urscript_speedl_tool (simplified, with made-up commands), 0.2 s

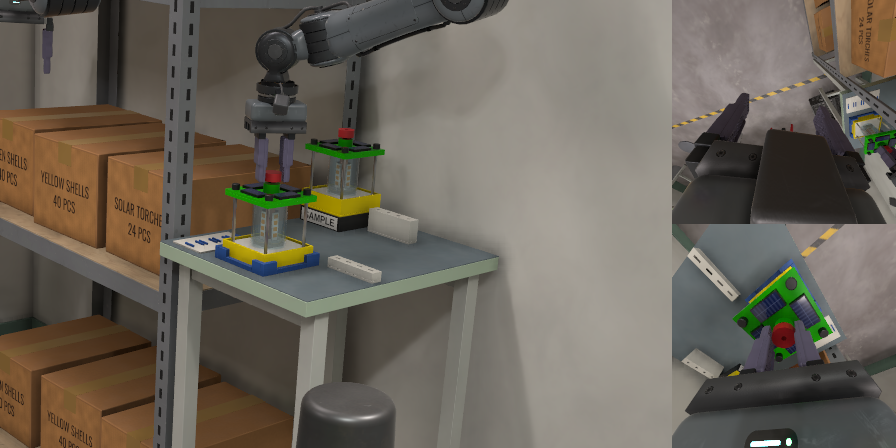R -76 405 1841, 1 100 0, -95 0 -31, 31. L -532 267 1931, 0 100 0, 97 0 24, 94. Base. Camera 1339, 2 25 97, 100 -8 0

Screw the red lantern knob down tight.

right: speedl(in_tool([0.000, 0.000, 0.000, -0.04, -0.02, 2.10]), a=5)
right: rq_move(215)
left: speedl(in_tool([0.000, 0.000, 0.000, 0.00, 0.00, 0.00]), a=5)
left: rq_move(0)
set_base([0.000, 0.000, 0.00])
